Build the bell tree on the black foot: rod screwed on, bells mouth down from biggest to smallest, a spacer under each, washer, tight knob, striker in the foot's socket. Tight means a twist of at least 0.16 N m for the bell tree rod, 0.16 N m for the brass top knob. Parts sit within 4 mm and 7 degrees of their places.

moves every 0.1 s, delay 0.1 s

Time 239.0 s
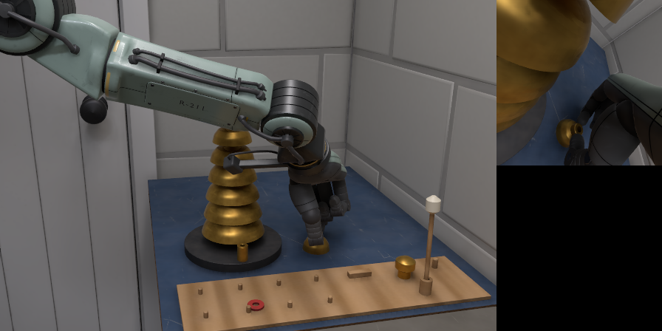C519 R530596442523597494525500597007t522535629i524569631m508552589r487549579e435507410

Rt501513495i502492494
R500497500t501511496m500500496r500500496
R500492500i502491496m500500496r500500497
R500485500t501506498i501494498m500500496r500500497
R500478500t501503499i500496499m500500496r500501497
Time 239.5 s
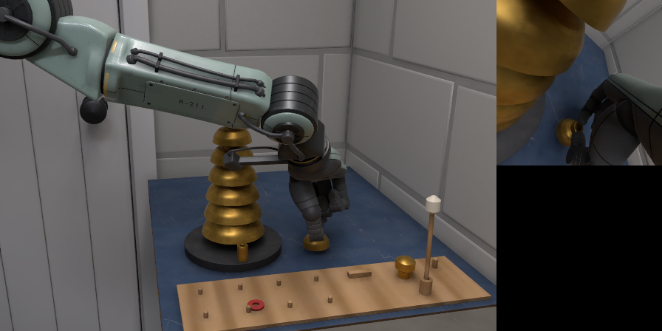C519 R530593441523597494525500597004t522538628i525569630m508553582r487549573e432509410

R497470500500501500500t501504498m500500496r500501497
R494463499500502500500t501506498i501494498m500500496r500501497
R490460499500503500500t501507498i501494498m500501497r500501497
R488459499500504501500t499498502i499502502m500500501r500500501
R486458499500504501500t499500503i499501503m500499513r500498511
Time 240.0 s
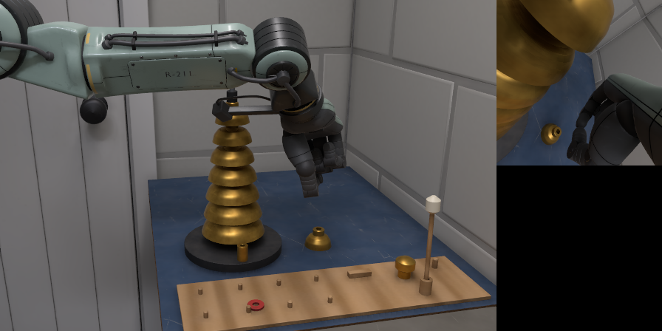C519 R526573441524597493529500596000t523544627i525563628m508553577r487550569e422516410

R485455499500505501500t499502502i500499502
R489469499500504501500t500505500
R496489500t500506500
Rt500505500
Rt500501499i500498499m500501500
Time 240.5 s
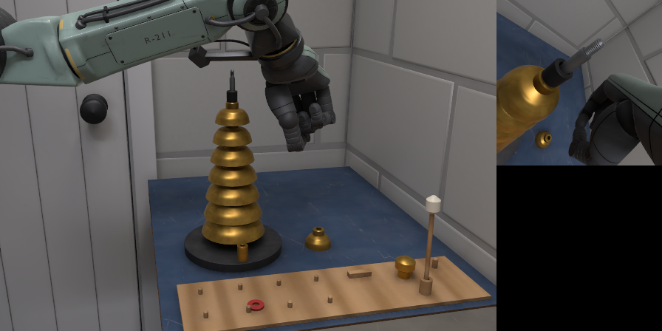C519 R521560441523597492534500594000t522548629i525564631m508552590r487548580e418518410

Rt500501498i500497498m500500497r500500497
Rm500499496r500500496
R500500500t501502499m500500497r500500497
R502505500500499500500t501498500i500502500m500500499r500500499
R505512500500498500500t500491501i498511500m500500502r500500502
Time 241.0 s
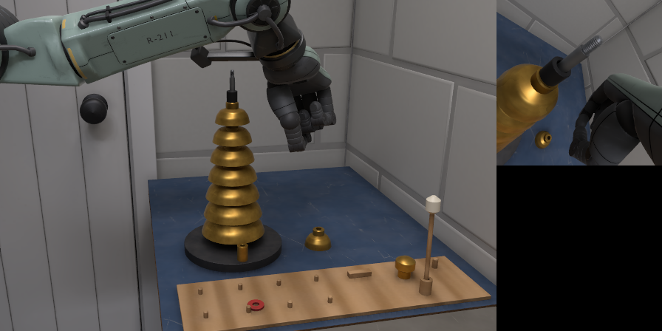C519 R522561441522597492534500594000t522547628i525563630m508552586r487548576e419518410

R509520500500497500500t500487501i498516500m500500503r500500503
R512526500500497500500t500489501i498513500r500500503
R514532501500496500500m500501502
R513537503500496499500t500498499
R511535504500497499500t500499499
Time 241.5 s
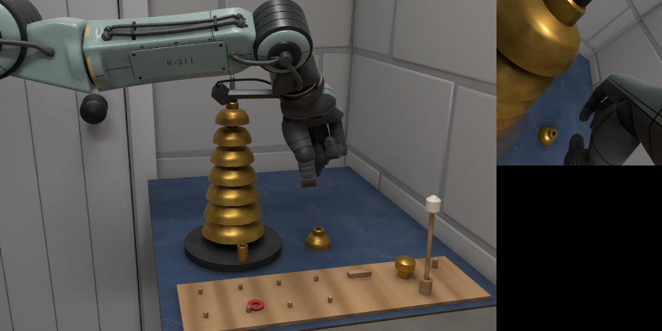C519 R528577441522597493527500596013t522534629i523579630m508553590r487548580e426513410

R508530505500498499500
R505523504
R502516503501499499500
R500508502
R500502500
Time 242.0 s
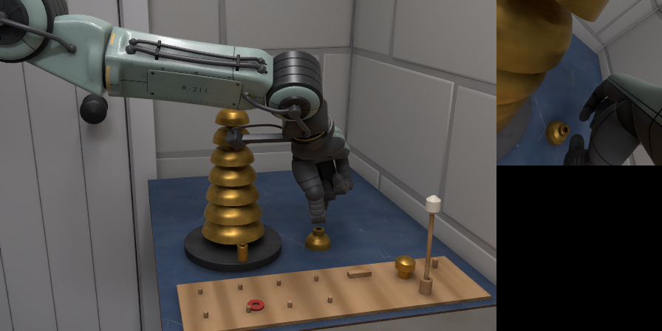C519 R531588443523597494525500597014t522533628i523579630m508553590r487548580e432509411

hold
hold
R500506500
R500512500499500500500
R500514500
R500514500
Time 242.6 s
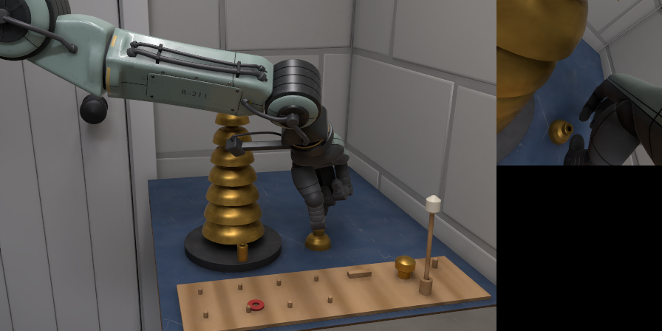C519 R531592443523597494525500597014t522533628i523579630m508553590r487548580e434508411

R500512500
R499509500
R499505500
hold
hold
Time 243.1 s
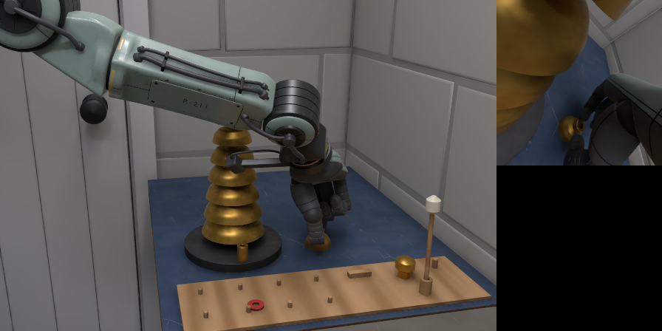C519 R531597443524597494525500597014t522533628i523579630m508553590r487548580e436506411

Rt500501500i500499500
Rt500505500i501495500
hold
Ri501495500
Ri500496500
Rt500501500i500496500
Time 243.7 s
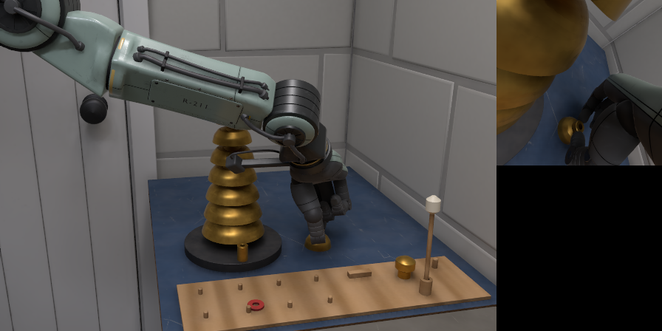C519 R531596443524597494525500597006t522538628i524573630m508553590r487548580e436506411

Rt500497500i500495500
hold
Rt500502499i500499499
Rt501508497i501497498m500500497r500500497
Rt501512495i501494496m500499496r500500496
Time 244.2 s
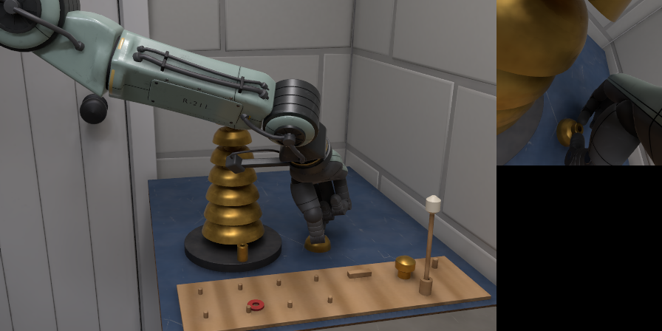C519 R531596443523597494525500597006t522537628i524570630m508553589r487548579e436506411

Rt501511496i501492496
Rt501510496i501491496m500500496r500500497
R500497500t501510497m500500496r500500497
R500492500m500500496r500500497
R501485500i502491496m500500496r500501497
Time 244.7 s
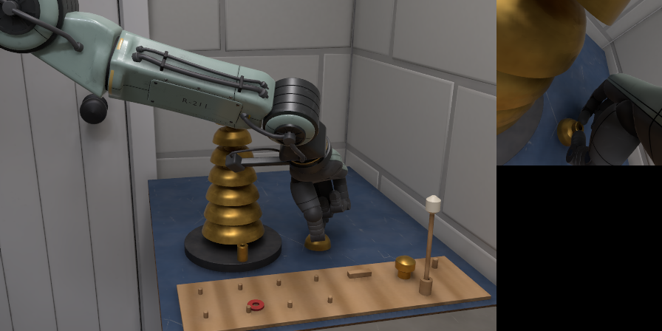C519 R531595443523597494525500597003t522539628i524570630m508552582r487548573e435507411

R500478500m500500496r500501497
R497470498500501500500
R494465496m500501497r500501497
R491462495500502501500
R488461496500504501500
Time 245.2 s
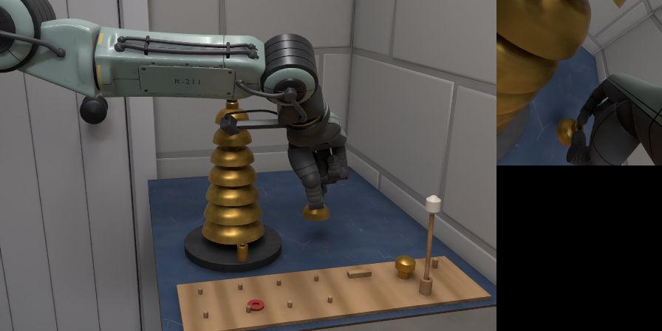C519 R528578442523597493527500596003t522540628i525570630m508553577r487550569e426513410

R486459497500505501500t502509496i501490495m500501499r500502499
R484456499500505501500
R482454500500505500500
R481454500500506500500
R481453500500506501500
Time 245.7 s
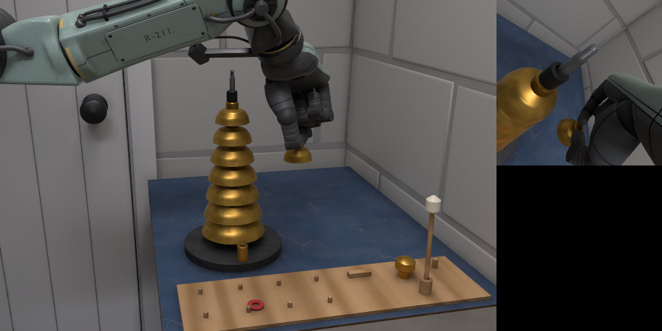C519 R519553440523597491537500593004t523539628i524570630m508554576r487552568e416519410

R482453501500506501500
R483453501500507501500
R484453501500507501500
R483455501500507501500
R480460500500507501500
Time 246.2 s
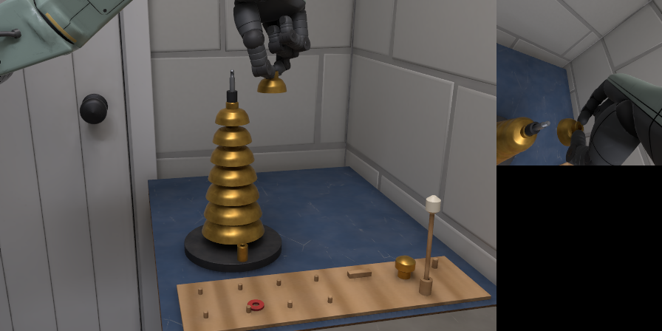C519 R509527440522597489549499587004t523539628i524570630m508554576r487552568e415519411

R478470498500506501500
R477482497499505501500
R479494498499504501500
R484504498500503501500
R490512499
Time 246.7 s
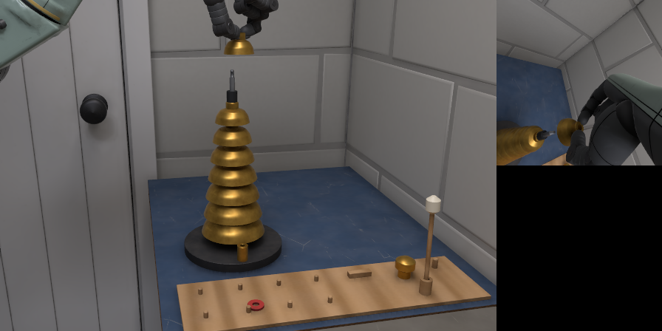C519 R497519439520597486557500582004t523539628i524570630m508554576r487552568e410522412

R497517500
R500516500
R500512500
R500507500
hold
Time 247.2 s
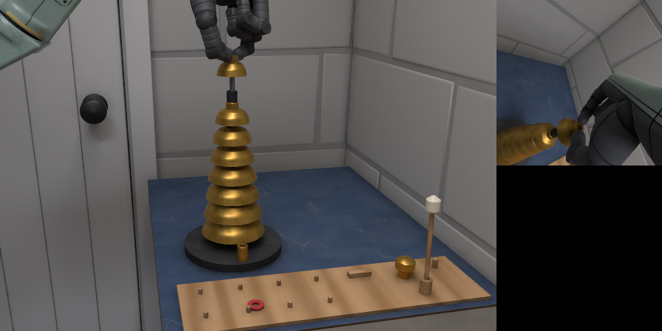C519 R496527439520597486557500582004t523539628i524570630m508554576r487552568e405524411

hold
hold
R500502501503500499500
R499504502505500499500
R499506501504500499500
R500507500
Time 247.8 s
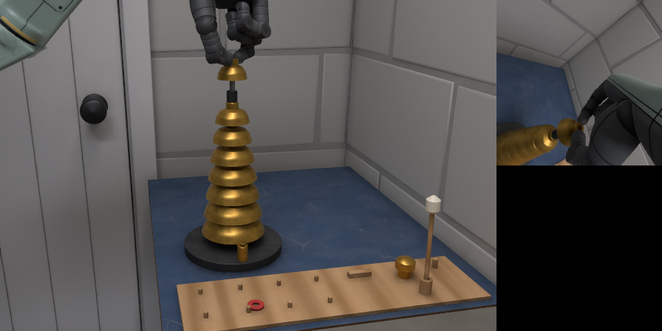C519 R496528440521597491557496582004t523539628i524570630m508554576r487552568e403525410

R501508500
R501508500
R500505501
R498501501
R497500500
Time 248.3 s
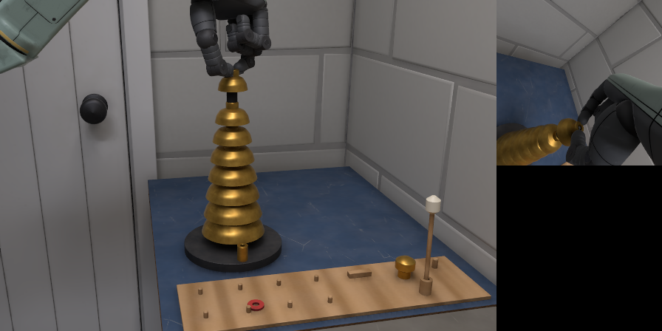C519 R496532440521597491557495582004t523539628i524570630m508554576r487552568e401525410

R498500499
R500500498
R502500498
R502500499
R502500501
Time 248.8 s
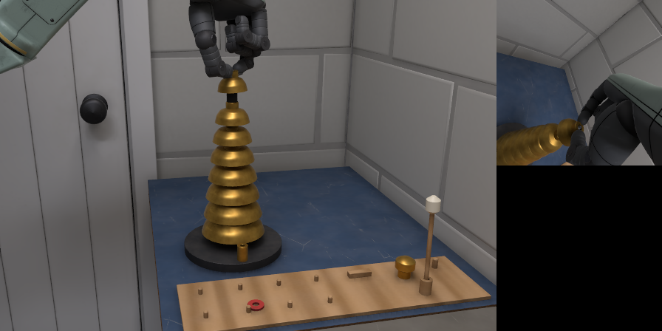C519 R496532439521597491557495582004t523539628i524570630m508554576r487552568e401525410

R500502501
R498503500
hold
hold
hold
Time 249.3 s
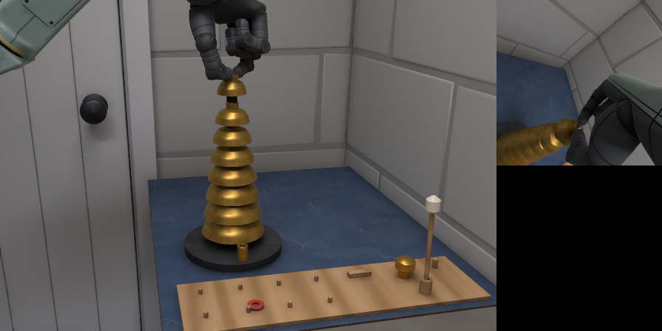C519 R496533439521597491557495582004t523539628i524570630m508554576r487552568e400525410

R500506500
R500511500
R499508500
hold
hold
